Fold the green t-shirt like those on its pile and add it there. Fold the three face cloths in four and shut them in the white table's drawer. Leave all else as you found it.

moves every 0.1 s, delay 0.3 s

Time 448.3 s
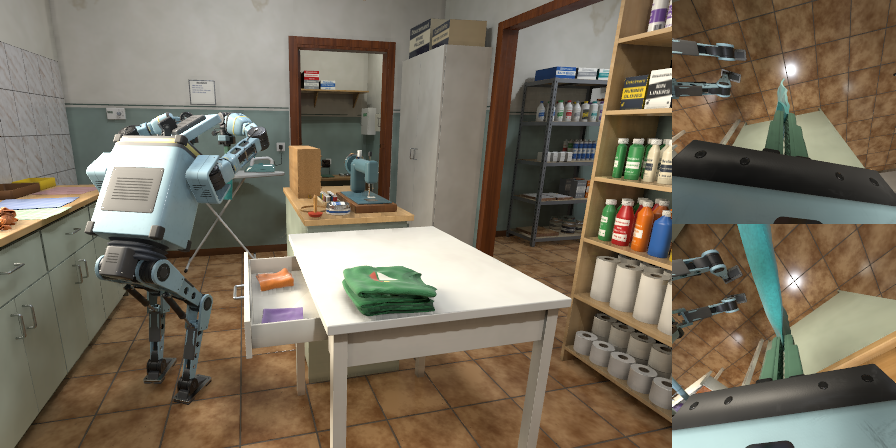C515 R356548779500600500523500597004e407518728 L300549792499600501523499597004e229519771

hold
B499498497
B499496495
B498493491
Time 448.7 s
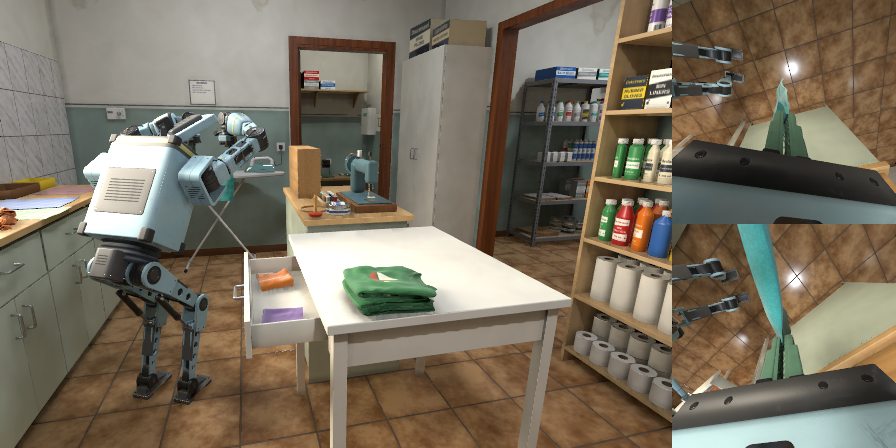C515 R359548772500600500527500596004e408518719 L303549788500600501528499596004e232519769

L501499499500501500500 B498490488
B497487484
B496485480
B495482477
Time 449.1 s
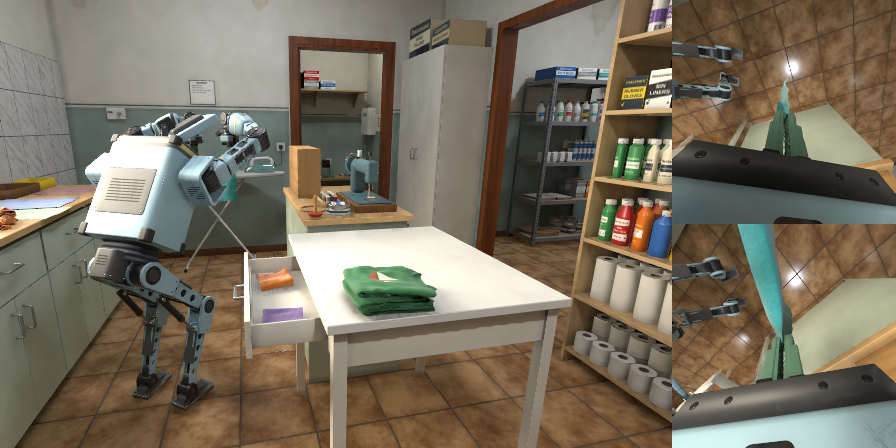C515 R364548770500600500529500596004e411518715 L309549787500600501530499595004e237519769

B495480474
B494477471
B493475468
B493473465
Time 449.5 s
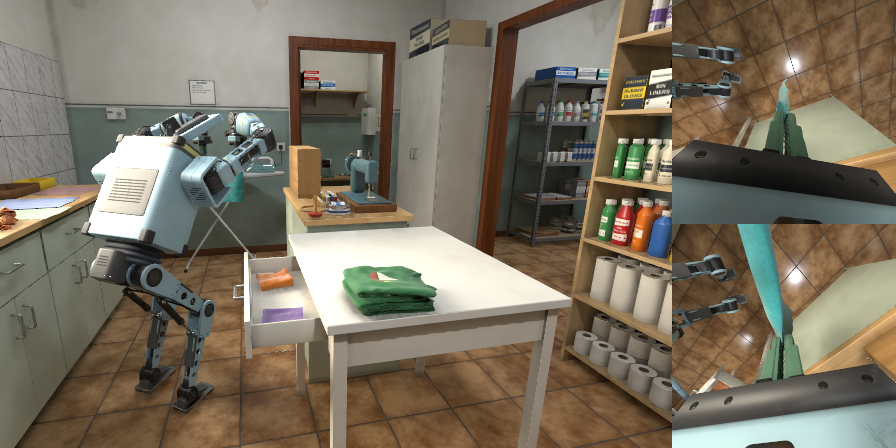C515 R378548761500600500536500593004e422518703 L324549781500600500537500593004e252519769

L500500499 B492471462
B492469460
B491468458
B491466456
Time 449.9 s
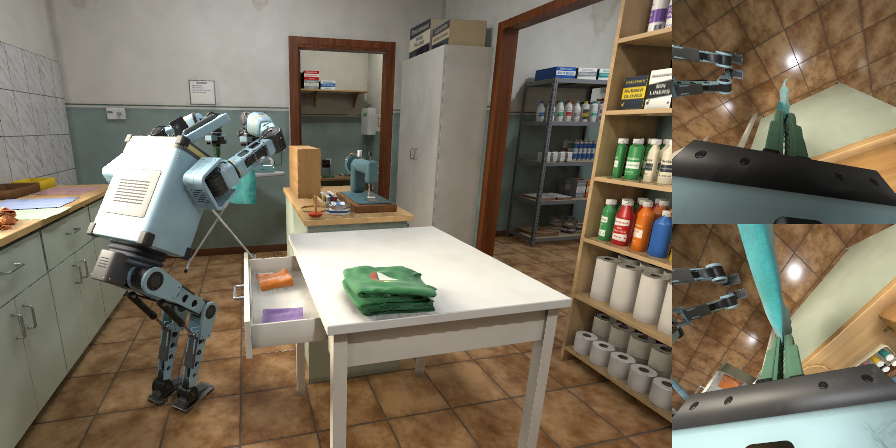C515 R399548745500600500546500589004e436518682 L348549771500600500547500588004e274519767

B491465455
B490464454
B490463452
B490462451
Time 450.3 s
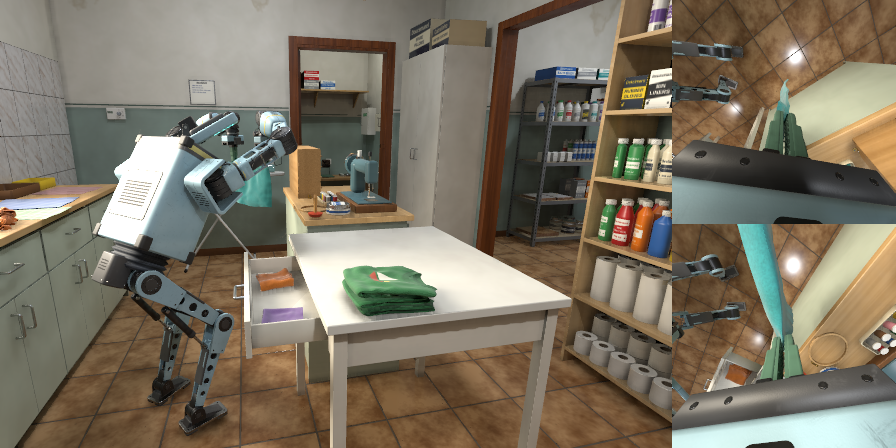C515 R422548722500600500557500582004e451518655 L375549755500600501558500581004e302519761

B489462451
B489462450
B489462450
B490461451
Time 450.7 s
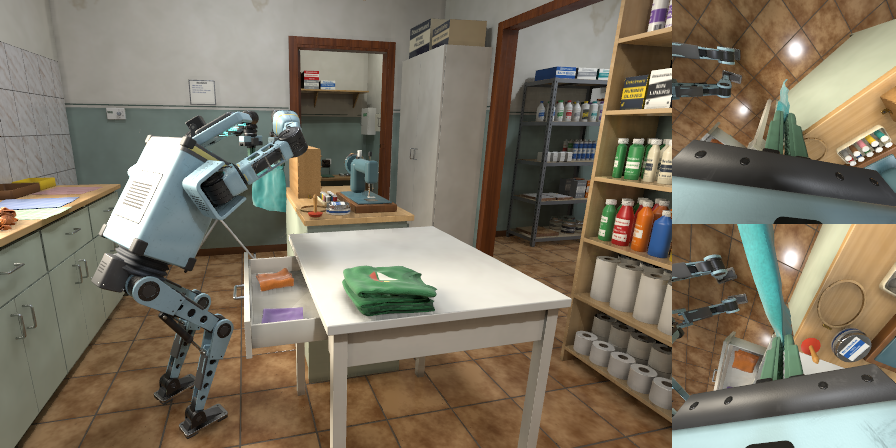C515 R445548693500600500569500573004e463518623 L403549733500600501570500572004e331519749

B490462451
B490463451
B490463453
B490464455
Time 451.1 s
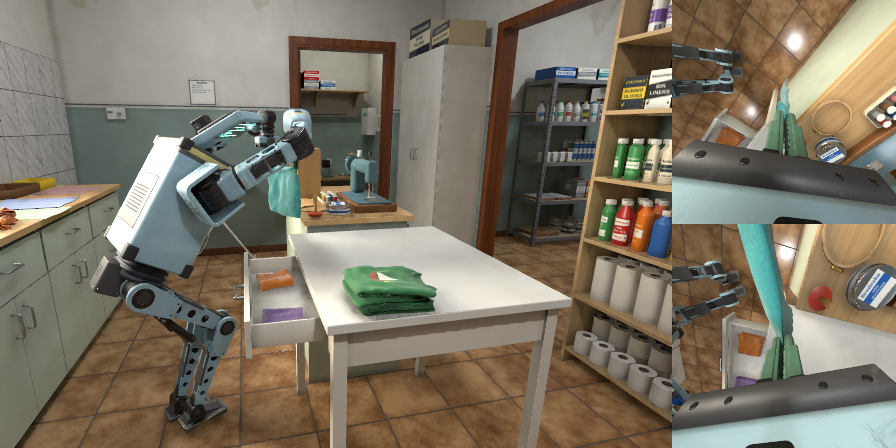C515 R463548660500600500579500561004e470518588 L427549706500600501580500560004e359519733

B490466456
B491467457
B492469459
B492471462
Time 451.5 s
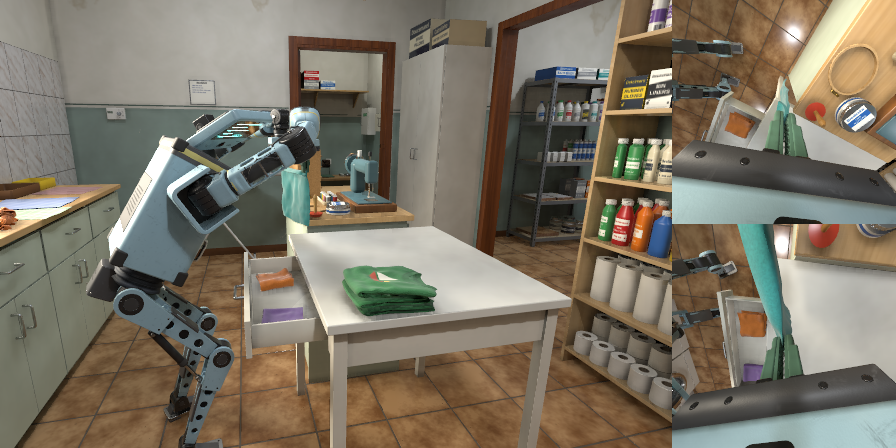C515 R474548627500600500587500549004e471518555 L446549678500600501588500548004e382519714

B493472464
B493474467
B494477470
B495479473
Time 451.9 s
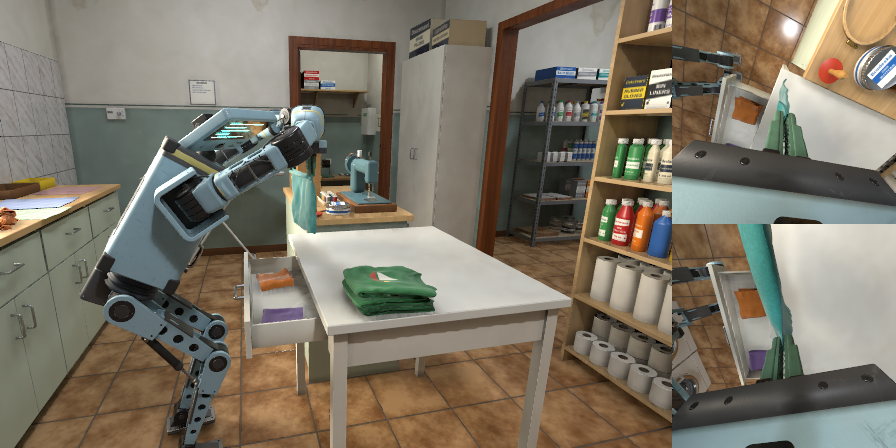C515 R481548599500600500592500539004e469518527 L459549652500600501593500537004e400519696

B496481476
B496484479
B496487482
B497489486
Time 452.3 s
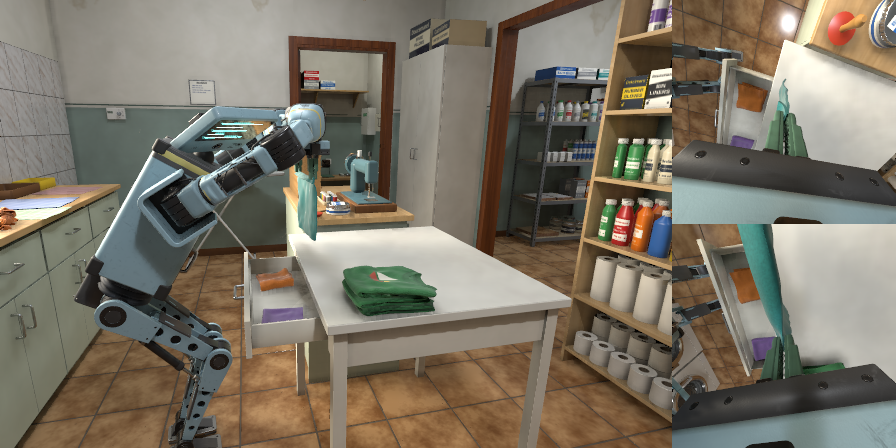C515 R483548578500600500595500531004e465518508 L466549633500600501596500529004e411519682

B498492490
B499495494
hold
hold
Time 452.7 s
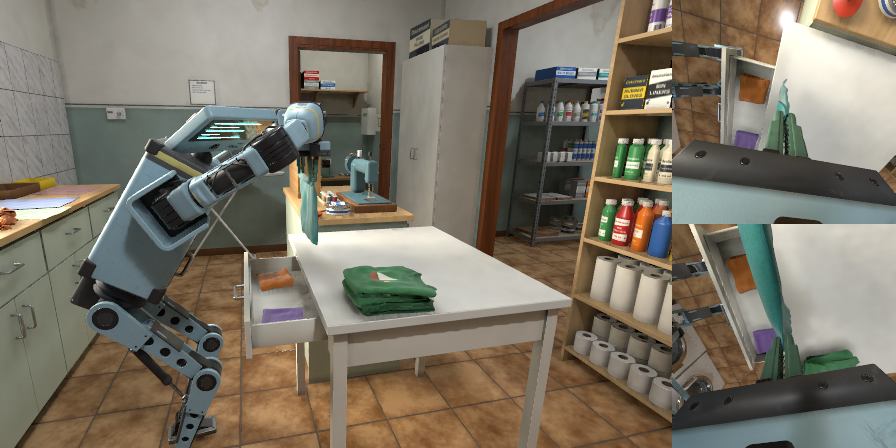C515 R484548567500600500597500526004e462518498 L469549623500600501597500525004e416519675

hold
hold
hold
hold
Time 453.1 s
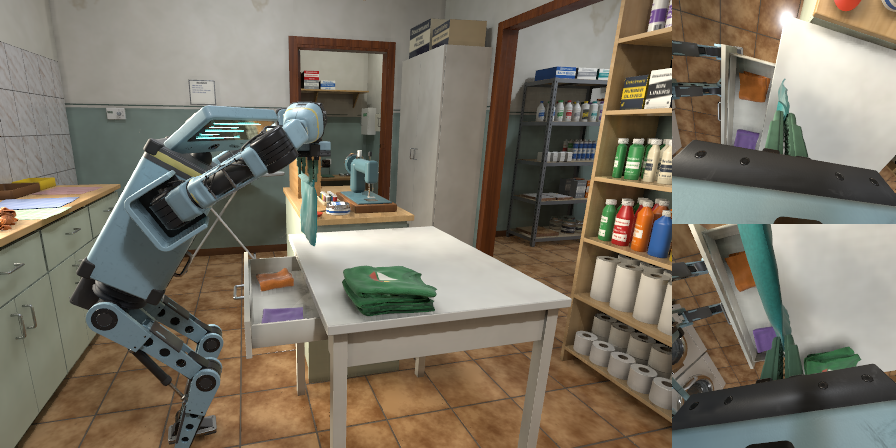C515 R484548567500600500597500526004e462518497 L469549622500600500597500524004e417519674

hold
hold
hold
hold
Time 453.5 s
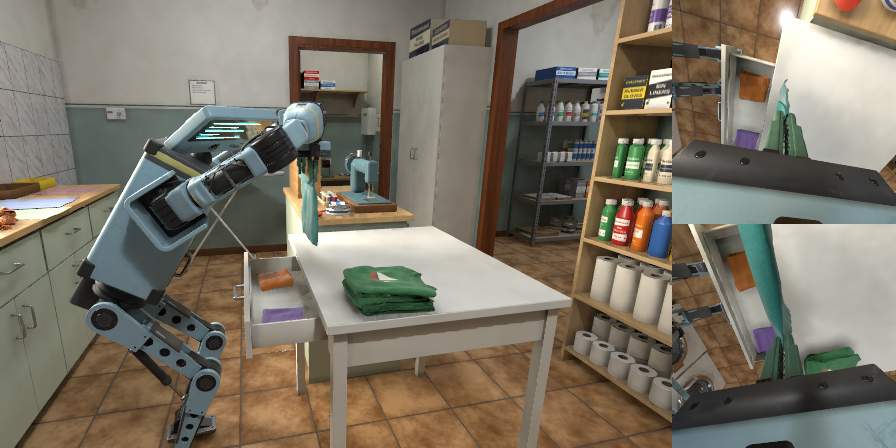C515 R484548567500600500597500526004e462518497 L469549622500600500597500524004e417519674

hold
hold
hold
hold
